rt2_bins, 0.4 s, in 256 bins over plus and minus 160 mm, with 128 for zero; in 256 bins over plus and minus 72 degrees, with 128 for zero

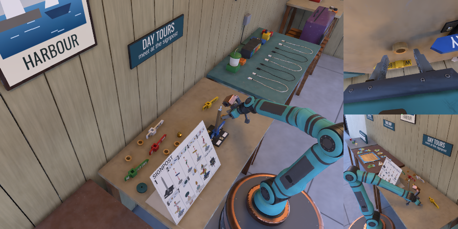R 526 -197 36, 66 1 -75, -1 100 0, 60. Base. Camera 93 991 1203, 42 -58 -70, -79 -61 2

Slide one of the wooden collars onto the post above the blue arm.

0 131 129 122 128 129 128 116 128 128 128
